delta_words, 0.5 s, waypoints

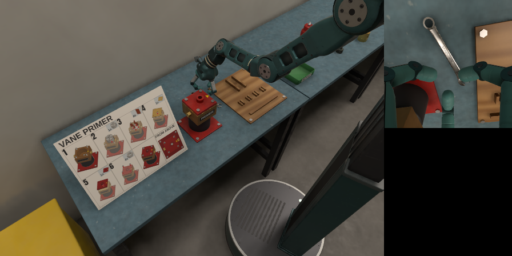R 50 884 925, 0 100 0, 100 0 -2, 34, tips 0 -26 136, 22 13 136, -22 13 136. Base. Camera 950, -2 78 62, 100 2 0

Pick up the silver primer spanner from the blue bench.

R right 1 down 51 away 1 tipaway 0 open 1t500501500i500500500m500500500 B500500500
